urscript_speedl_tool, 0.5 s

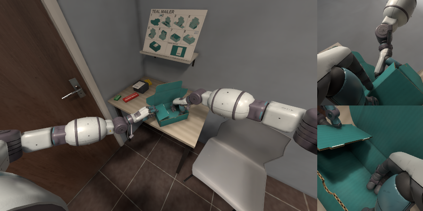R 147 623 577, -1 100 1, -67 -1 74, 41, tips 21 29 152, 29 90 154, 6 90 154. L -26 568 519, 65 51 56, -53 84 -15, 7, tips 21 -39 153, 23 -78 155, 8 -55 93. Base. Head 18 44. Camera 1426, 0 69 72, 100 0 0

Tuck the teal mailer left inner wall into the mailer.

speedl(in_tool([0.000, 0.000, 0.000, 0.00, 0.00, 0.00]), a=5) # right
rq_move(157) # right
set_thumb([0.000, 0.000, 0.000]) # right
set_index([0.000, 0.000, 0.000]) # right
set_middle([0.000, 0.000, 0.000]) # right
speedl(in_tool([-0.002, -0.015, 0.013, -0.14, 0.00, 0.02]), a=5) # left
rq_move(197) # left
set_thumb([0.000, 0.025, 0.000]) # left
set_index([-0.002, -0.017, -0.001]) # left
set_middle([0.000, 0.000, 0.000]) # left
set_base([0.000, 0.000, 0.000])
set_head([0.00, 0.00])
